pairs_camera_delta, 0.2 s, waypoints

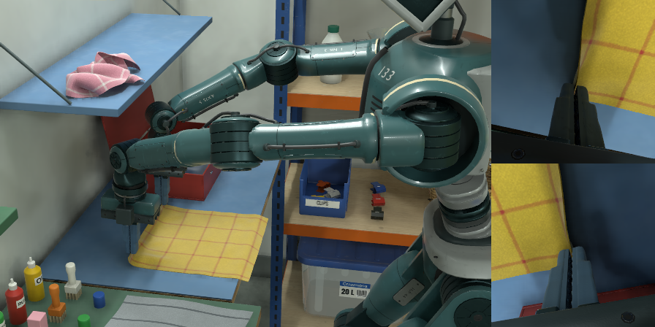R -198 84 1624, -3 90 43, -98 -11 14, 2. L -238 174 1425, -5 90 43, 98 12 -14, 2. Base. Camera 799, 0 -91 -42

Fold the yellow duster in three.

R: position x=+8 y=-14 z=-8 rotation rx=+1.0 ry=-1.5 rz=+3.2 grip=+3 | L: position x=+7 y=-13 z=-7 rotation rx=+1.0 ry=-1.5 rz=+3.2 grip=-2 | base forward=+0 left=+0 turn_left=+0.0
